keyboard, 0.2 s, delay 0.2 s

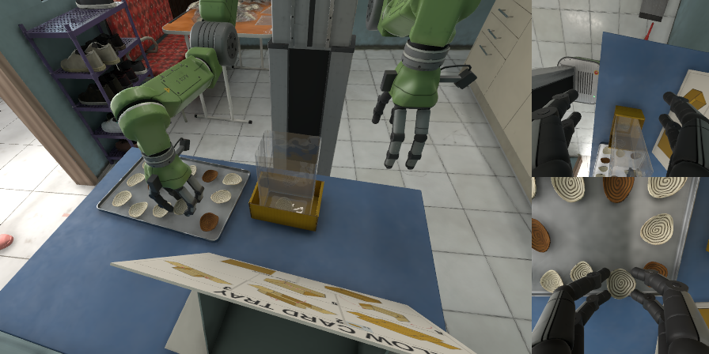R -228 498 387, 0 100 -1, 96 0 -29, 28, tips 19 -21 146, 18 23 146, -18 23 147, -18 -23 146. L 233 339 411, 0 100 0, -11 0 -99, 120, tips 19 68 146, 18 -68 147, -18 -68 147, -18 68 146. Base. Camera 555, -4 73 68, 100 5 0

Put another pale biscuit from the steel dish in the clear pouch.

R> d29 r44 w2 x15
